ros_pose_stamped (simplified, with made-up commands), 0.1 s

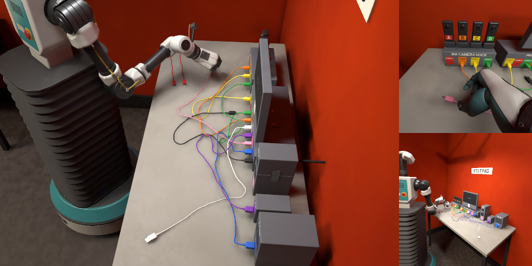R 553 -334 58, 51 23 -83, 39 -92 -1, 17, tips 15 25 124, 15 70 125, 7 43 74, -10 40 66, -21 39 60. Base. Camera -500 -1254 1089, 49 47 -73, 69 -72 0
pose: {position: {x: 0.5526, y: -0.3344, z: 0.0581}, orientation: {x: -0.936, y: -0.192, z: -0.288, w: 0.062}}
gripper: {position: 0.0169}
thumb: {thumb_x: 0.0147, thumb_y: 0.0246, thumb_z: 0.1242}
index: {index_x: 0.0152, index_y: 0.0697, index_z: 0.1255}
middle: {middle_x: 0.0067, middle_y: 0.0433, middle_z: 0.0740}
ring: {ring_x: -0.0097, ring_y: 0.0399, ring_z: 0.0660}
little: {little_x: -0.0215, little_y: 0.0394, little_z: 0.0598}
base: {forward: 0.0000, left: 0.0000, turn_left: 0.000}

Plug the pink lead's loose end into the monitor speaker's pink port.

pose: {position: {x: 0.5520, y: -0.3349, z: 0.0582}, orientation: {x: -0.936, y: -0.192, z: -0.288, w: 0.063}}
thumb: {thumb_x: 0.0148, thumb_y: 0.0245, thumb_z: 0.1242}
index: {index_x: 0.0154, index_y: 0.0693, index_z: 0.1254}
middle: {middle_x: 0.0066, middle_y: 0.0438, middle_z: 0.0734}
ring: {ring_x: -0.0097, ring_y: 0.0399, ring_z: 0.0655}
little: {little_x: -0.0213, little_y: 0.0394, little_z: 0.0599}
base: {forward: 0.0032, left: 0.0062, turn_left: 0.027}
